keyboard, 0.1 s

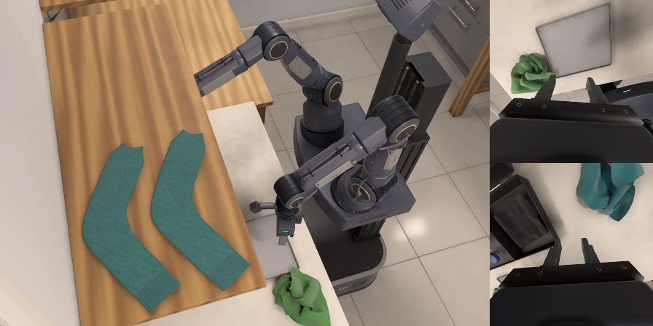R -166 1331 992, -6 100 -8, 2 8 100, 39. L 151 1314 677, 0 100 0, 5 0 100, 60. Base. Camera 1466, 3 82 57, 100 -3 0

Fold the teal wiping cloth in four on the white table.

R> a2 f3 w13 k1 e3 x3
